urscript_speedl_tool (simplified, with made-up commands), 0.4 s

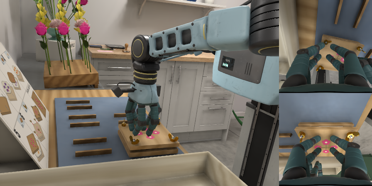R 41 309 734, 10 94 -32, 95 0 31, 22, tips 19 -19 131, 19 19 131, -19 19 131, -19 -19 131. L 27 284 627, -1 100 0, -48 -1 88, 13, tips 14 20 133, 19 -9 131, -19 -19 133, -19 9 131. Base. Camera 376, 3 28 96, 100 -9 0

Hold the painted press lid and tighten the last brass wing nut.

right: speedl(in_tool([0.000, 0.001, 0.000, 0.00, 0.00, 0.00]), a=5)
right: rq_move(158)
right: set_thumb([-0.001, -0.003, 0.000])
right: set_index([0.000, 0.000, 0.000])
right: set_middle([0.000, 0.000, 0.000])
right: set_ring([0.000, 0.000, 0.000])
left: speedl(in_tool([-0.225, -0.038, 0.000, -0.02, 0.00, 0.13]), a=5)
left: rq_move(248)
left: set_thumb([0.005, -0.006, -0.001])
left: set_index([0.000, 0.000, 0.000])
left: set_middle([0.000, 0.003, 0.000])
left: set_ring([0.000, 0.000, 0.000])
set_base([0.000, 0.000, 0.000])
